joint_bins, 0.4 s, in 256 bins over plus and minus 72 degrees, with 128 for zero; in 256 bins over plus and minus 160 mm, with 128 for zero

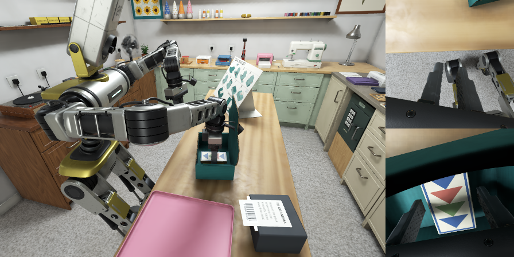R joints 100 20 -108 84 -79 77 -119, 485 -70 44, 0 0 -100, 1 -100 0, 74. L joints 115 47 -99 132 -78 81 -121, 330 130 136, 12 -6 -99, -42 -91 0, 20. Torso joints 376. Base. Camera 465 -660 514, -9 86 -51, 100 9 -2

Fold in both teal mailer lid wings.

137 132 133 130 134 137 130 84 128 127 128 124 130 129 131 83 128 128 128 128
